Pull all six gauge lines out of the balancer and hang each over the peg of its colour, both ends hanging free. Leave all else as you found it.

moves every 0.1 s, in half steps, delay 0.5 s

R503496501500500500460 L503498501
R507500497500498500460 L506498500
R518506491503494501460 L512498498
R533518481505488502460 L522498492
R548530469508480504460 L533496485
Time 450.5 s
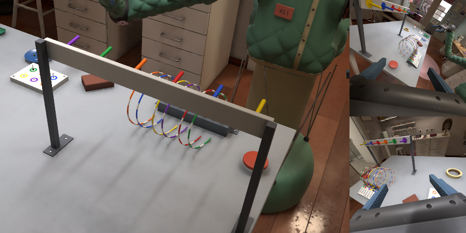C539 R449616520500534406400495498110e457685661 L604619428409537522516482597110e734685460

R565542456511474502468 L542496482
R575550450514470503500 L551498481
R581554448514466503500 L557500476
R582556446514466503500 L559498476
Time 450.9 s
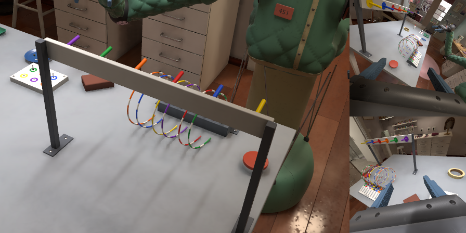C539 R451617519502535406400495495070e457685661 L605619428410537522516482597110e734685460

R577552450514468503500 L552496478
R569546457512470504500e466440466 L539498485
R562542462511472502500e468448461 L530498489
R559540463510474503500e482500434 L522498492
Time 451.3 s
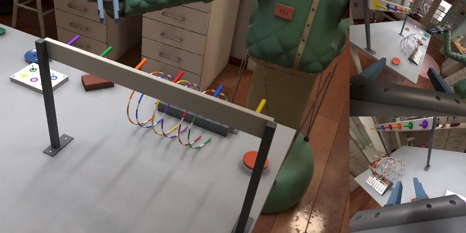C539 R465627509519543412403493476030e453679659 L614619424410537522516482597110e740684462

R559542463510474503500e493542413 L517498494
R562544460511474502500e499556400 L511498496
R560542460511474502500 L506496500
R553536465510476503500
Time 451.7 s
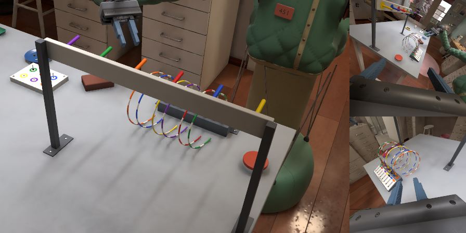C539 R480639498537552423412495454030e447667654 L624619419409537522516482597110e746683466

R540528476507482502500
R523514487503490501500
R511504496501496502500
hold
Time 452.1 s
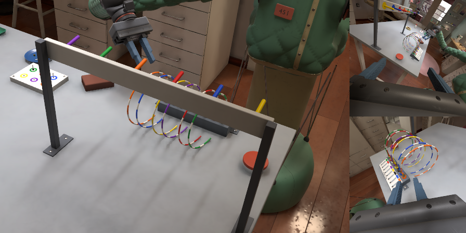C539 R492648490549559436422498438030e444670639 L626619418410537522516482597110e747683466

L501498502
hold
R501498502
hold
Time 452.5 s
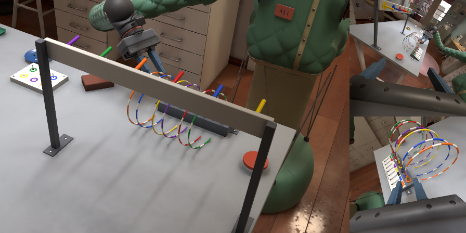C539 R500654485556562444430500429030e445677626 L627619418410537522516482597110e748683467

R501496502 L501496504
R500496504
hold
L501496502
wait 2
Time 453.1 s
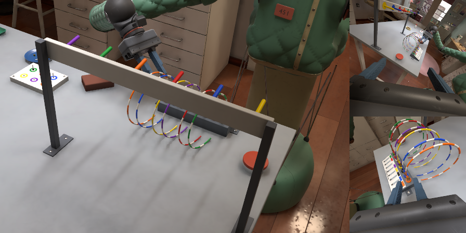C539 R500654485555562444429500429030e445677625 L627619418409537522516482597110e748683467

Re494486500
Re485460510
Re480444514
Re480442516
R501496502e483446511
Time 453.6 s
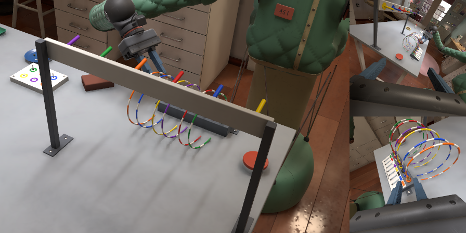C539 R500654485555562444429500429030e445677626 L627619418410537522516482597110e748683466

Re486448508
Re488452507
Re489452504
Re492468501
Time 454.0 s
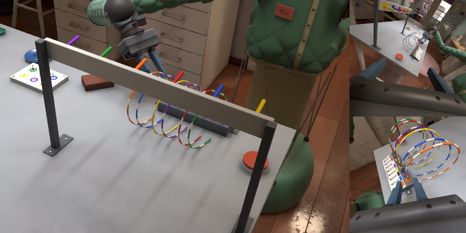C539 R500654485555562445429500429030e442669629 L627619418409537522516482597110e748683467

hold
hold
hold
R505502496
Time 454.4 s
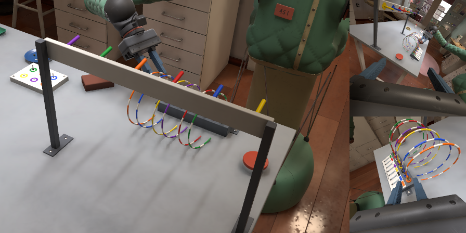C539 R500654485555562445429500429030e439656632 L627619418409537522516482597110e748682467

R514510491
R523522483
R530528478502498499500
R529528476
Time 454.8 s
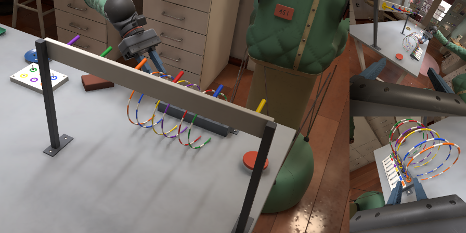C539 R500654485555562445429500429030e438651634 L627619418410537522516482597110e748683466

R526524478
R518516485
R512510493
hold
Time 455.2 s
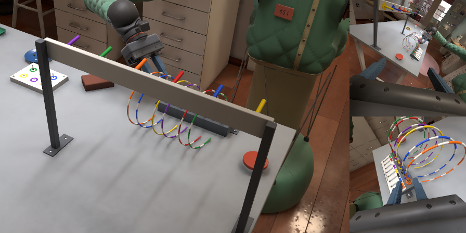C539 R503658483555562445430500429030e438654631 L627619418410537522516482597110e748683466

hold
L501498502
R502498499
R502498499499500498470
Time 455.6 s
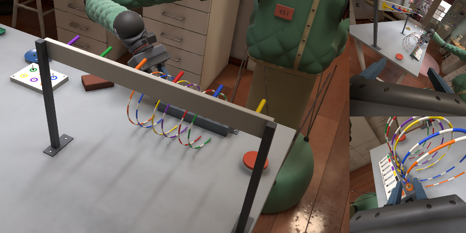C539 R507663478556562446430500429030e439659625 L627619418410537522516482597110e748683466

hold
hold
hold
hold
hold
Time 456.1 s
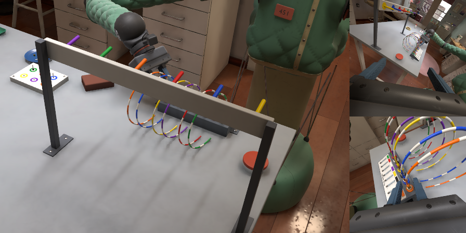C539 R508663478556562446430500429030e439660624 L627619418409537522516482597110e748683466

hold
R501494502
R501490502
R501480502
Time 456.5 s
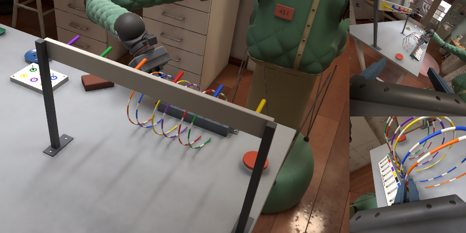C539 R508663478556562445430501429007e439660624 L627619418409537522516482597110e748683466

R499468503498502501500
R497458503500506504500
R494452502498512507500
R489444500498520511500
R488438496497526514500
R489436487496530517500
R489438476494534519500
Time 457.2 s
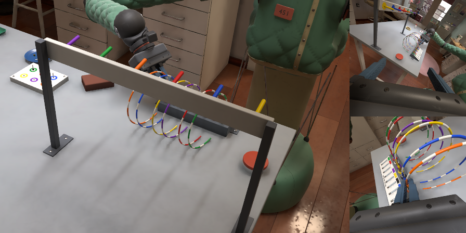C539 R508660478556562445430500429008e439659623 L627619418410537522516482597110e748683466

R493442464494534519500
R496448456494534519500
R502458448496534518500
R503466445496534518500
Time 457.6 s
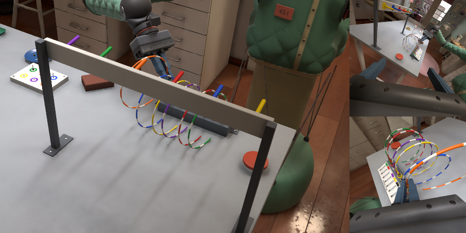C539 R506649477543565438421494439008e437654622 L627619418409537522516482597110e748683466

R505472440496534518500
R507478440494534519500
R507482438494534519500
R507486438495534521500e531494388
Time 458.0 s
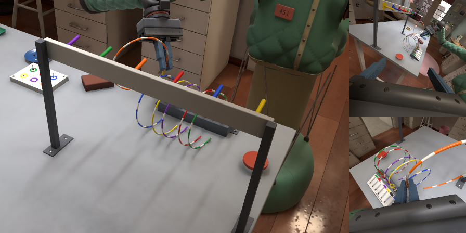C539 R504638470518567428411481460008e437652610 L627619418410537522516482597110e748683466

R507490440497534520500
R508494441496534518500
R505498440496532518500
R503498441496532518500e535472412
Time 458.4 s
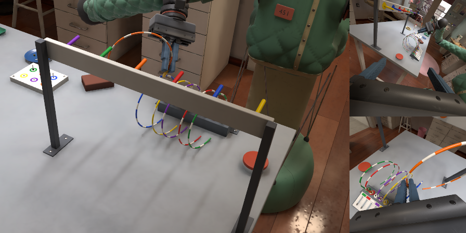C539 R505632457491565424407468483008e440652587 L627619418410537522516482597110e748683466

R502498444496532518500e527444424
R498498449496530517500e521426437
R497498463496522512500e518442452
R496498478498512507500e514464469
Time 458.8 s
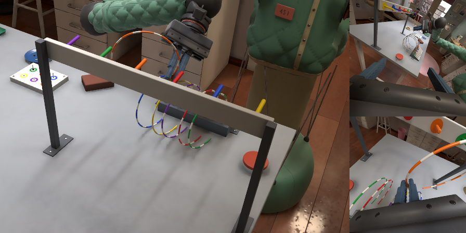C539 R506630444464559428411455508008e447650565 L627619418409537522516482597110e748682467

R497498493499506503500
hold
R499498503
hold
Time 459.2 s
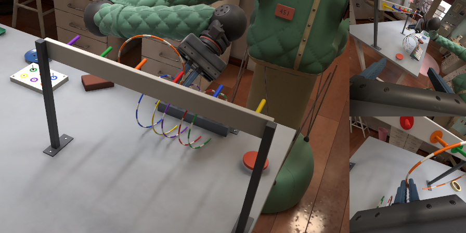C539 R507630431441551438422445529008e453639549 L627619418409537522516482597110e748682467

hold
hold
hold
hold
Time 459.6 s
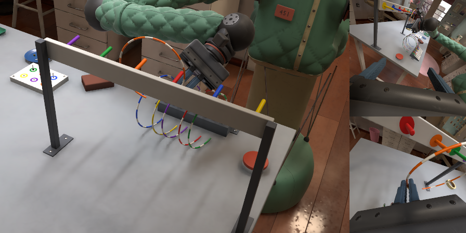C539 R506630428435548441426442535008e454634545 L627619418409537522516482597110e748683466

R497496503
hold
hold
hold
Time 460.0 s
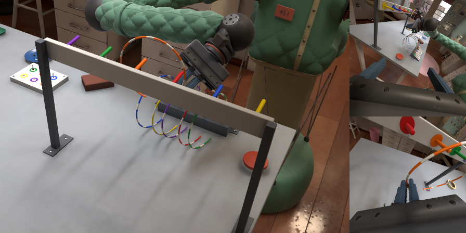C539 R506630428435548441426442534008e454634545 L627619418409537522516482597110e748683466

hold
R496498495e502492495
R493500488503500501500e504486492
R486502475e502474493
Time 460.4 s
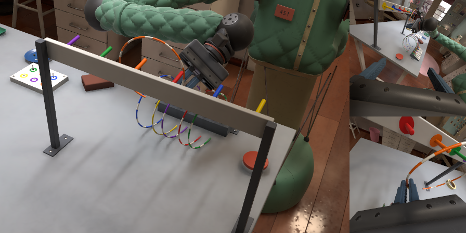C539 R506630428435548441426442534008e454634545 L627619418409537522516482597110e748683466

R480504465e502462493
R474512460e504464492 Le488508496
R474516465e504482492
R473526478500498500500e503510497
R474530488
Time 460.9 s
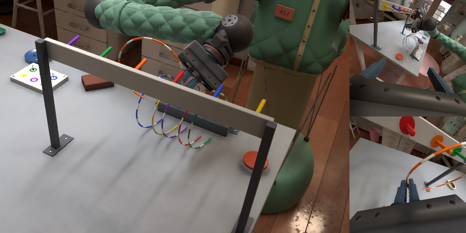C539 R505630426435548441426442534008e454632545 L627619418409537522516482597110e748682467

R476534498
R482538503
R486524503
R491514504500500500522
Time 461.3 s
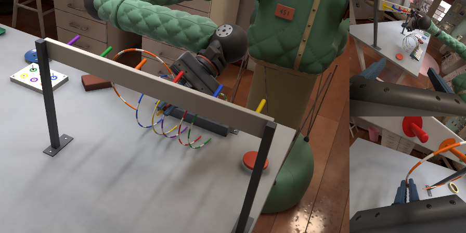C539 R501633418435549442426441534008e454624544 L627619418409537522516482597110e747683466

hold
hold
R499498503
hold
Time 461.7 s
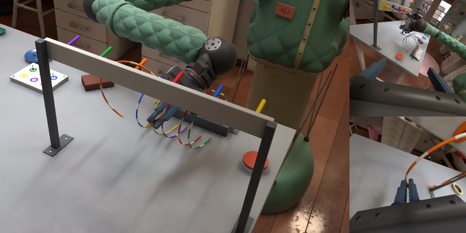C539 R496641416435548441426441533008e453628546 L627619418409537522516482597110e748682467

hold
hold
R499496503
hold
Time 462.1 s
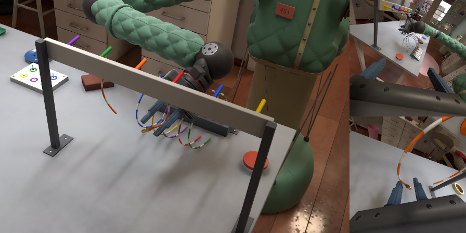C539 R495643416435548441426441533030e453629547 L627619418409537522516482597110e748682467

R505492507
R512486515499498498500
R519474527500492496500
R522462541501486491500
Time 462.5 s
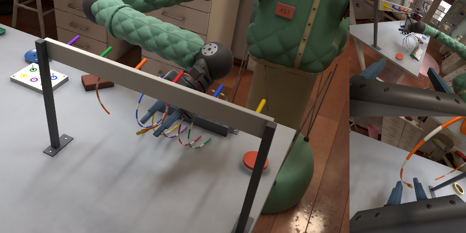C539 R495643416435548441426441533030e453629547 L627619418409537522516482597110e748682467

R521456556503478486500
R516460565504470483500
R510464571504468482500
R507470576504466482500
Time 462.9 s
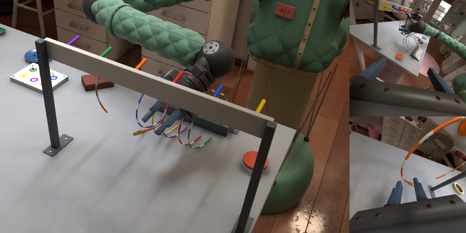C539 R496642417436549441426442533030e453629548 L627619418409537522516482597110e748682467

R504476580504466482500e464498599
R504482584505466479500e464498610
R504490584506466481500
R505496588506464481500
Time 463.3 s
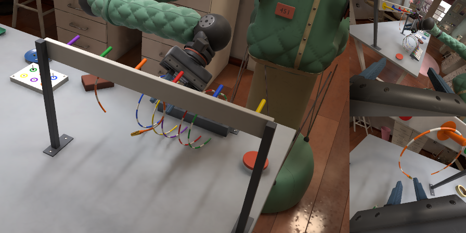C539 R500634428450555433417448519030e447627559 L627619418409537522516482597110e748682467

R506506585505464479500
R506514585505466479500
R507528581505466479500
R508538574504466482500
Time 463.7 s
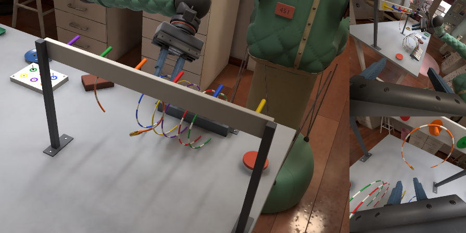C539 R502629444475562426409459497030e439626580 L627619418409537522516482597110e748682467

R512552562504466482500e500508585
R515564552505464479500e503512570
R518574536505464479500
R519578523506466481500
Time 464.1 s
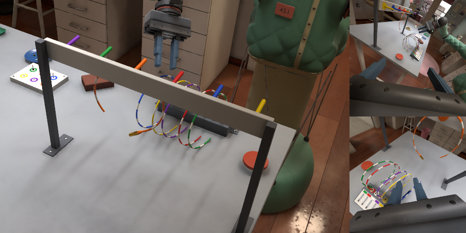C539 R503631462503566425408473472030e434627605 L627619418409537522516482597110e748682467

R521574509504470483500
R522564500503476486500
R524550491503484490500
R522534485500490496500
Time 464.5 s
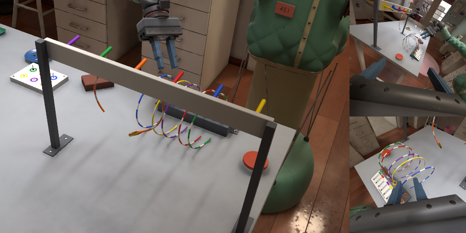C539 R505641476530566431415486449030e434628624 L627619418409537522516482597110e748682467

R519520489499496498500
R512510493
R506502498
hold
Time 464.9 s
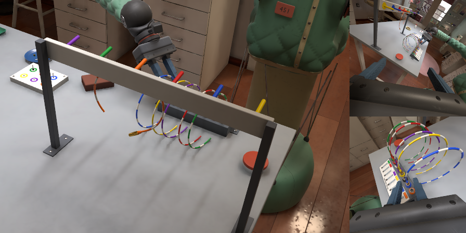C539 R510657478552563443427498432030e434635626 L627619418410537522516482597110e748682467

R500498500
hold
hold
hold
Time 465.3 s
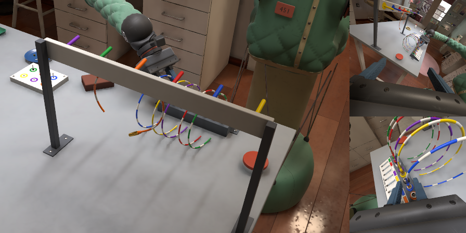C539 R513663475556562445430500429030e435638622 L627619418410537522516482597110e748682467

hold
R503496501
hold
hold
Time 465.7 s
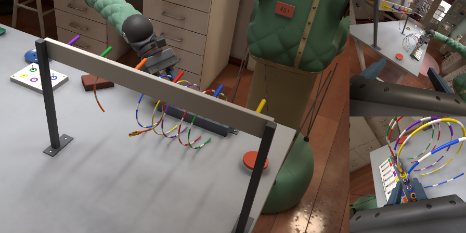C539 R513663475556562445430500429030e435638622 L627619418409537522516482597110e748682467

hold
R501498502500500500470
hold
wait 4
R503496503
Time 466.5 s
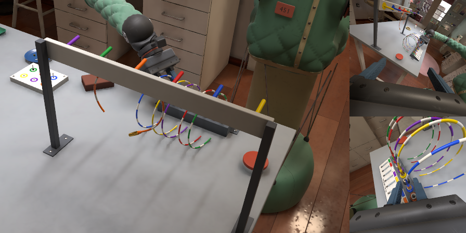C539 R513663475556562445430500429030e435638622 L627619418409537522516482597110e748682467

R503494503
R503486503
R503476503
R501458502498502501500
R500448500499506503500e497480486
R499434496498514507500e496476484
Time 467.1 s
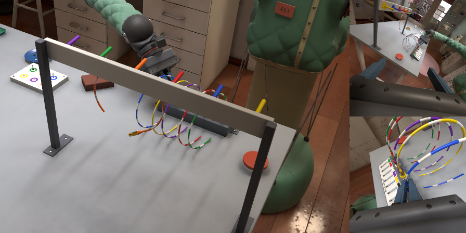C539 R513663475555562445430500429007e435638622 L627619418409537522516482597110e748682467

R498420490497524514500e496474478
R503410480496530517500
R510412469496532518500
R517420455496534518500
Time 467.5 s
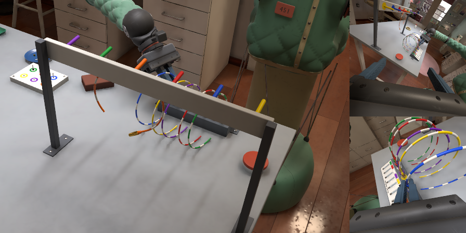C539 R513658475555562444429499430008e434637621 L627619418409537522516482597110e748682467

R526430443494534519500
R534442436494532519500
R537456428494532519500e521478362
R541468422494534519500e532476351
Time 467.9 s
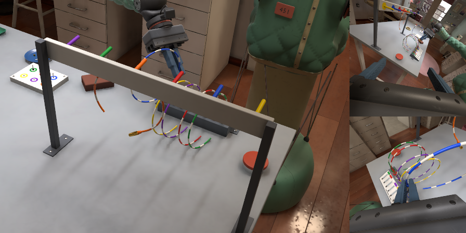C539 R514641472538565435418491443008e434631618 L627619418409537522516482597110e748682467

R543478422494534519500e542476350
R543486420497534520500
R543496420497534520500
R543502420494534519500
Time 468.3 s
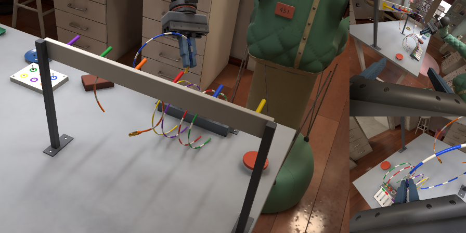C539 R519628459512567426409477465008e435626597 L627619418410537522516482597110e747682467

R543506420494534519500
R540510423496534518500
R538514426496534518500e585476380
R538516426494534519500e586450393
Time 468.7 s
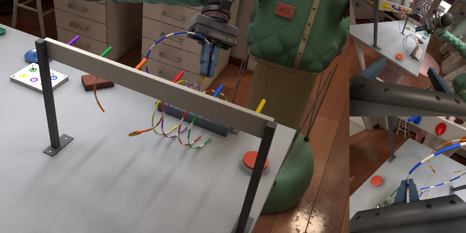C539 R528624442485564425407464488008e443620567 L627619418409537522516482597110e748682467

R535516429496532518500e590428404
R525514441497526516500e583426424
R516512458500518511500e564438448
R506506476500510506500e542458469
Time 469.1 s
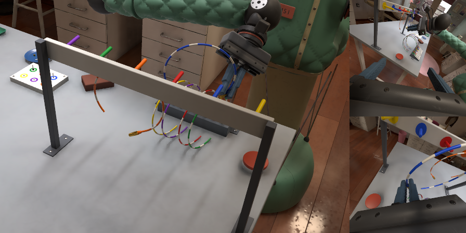C539 R537626425459558430413452512008e457617540 L627619418409537522516482597110e748682467

Re522486483
hold
hold
hold
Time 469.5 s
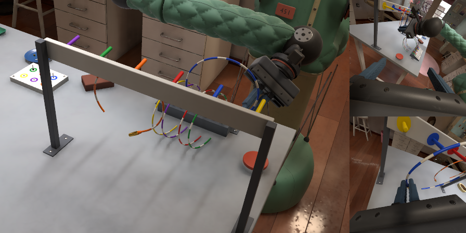C539 R544629410438549439424443531008e475602521 L627619418409537522516482597110e748682467

hold
hold
hold
R493498494e510498492
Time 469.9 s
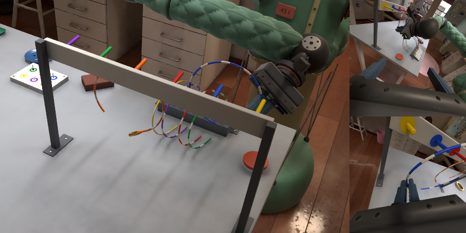C539 R544630408435548441426441533008e480596518 L627619418409537522516482597110e748682467

R488500485e512486493
R482502470e516478492
R477506462e517490487
R471512457
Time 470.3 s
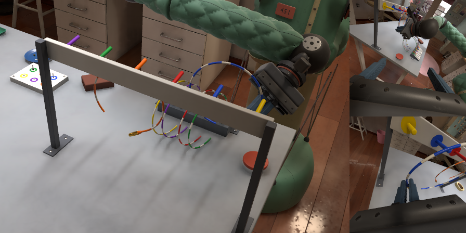C539 R544630408435548441426441533008e480596518 L627619418409537522516482597110e748682467

R470520464498500501500
R471530479
R473536491
R476538498
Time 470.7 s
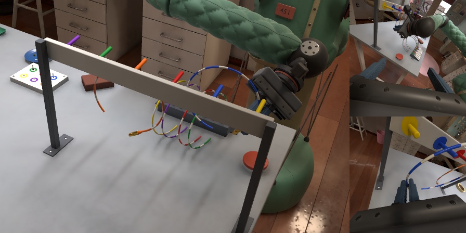C539 R542631403435548441426441533008e481592517 L627619418409537522516482597110e747682467

R477536502
R482528504
R489518504500500500522
R496506501
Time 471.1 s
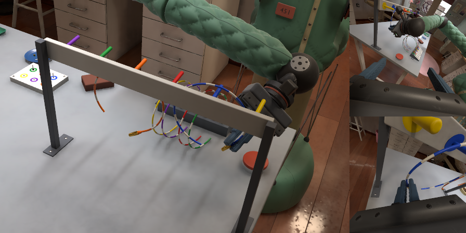C539 R536636396434548441427441534008e482594516 L627619418409537522516482597110e748682467

R499500503
hold
hold
hold
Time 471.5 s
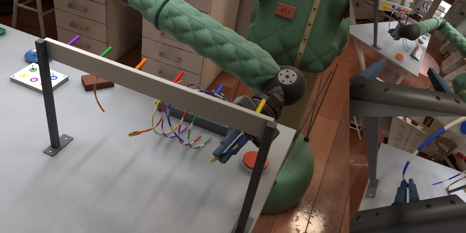C539 R531644396435547441427441534008e479599518 L627619418409537522516482597110e748682467

hold
hold
hold
R505492509499500498500
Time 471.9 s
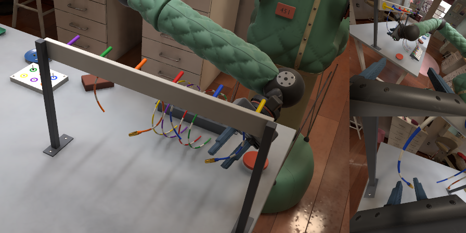C539 R531645396435547441427441534030e479599518 L627619418409537522516482597110e748682467

R511484517499498498500
R515470533500492496500
R513460551503486490500e471484532
R502454568503478486500
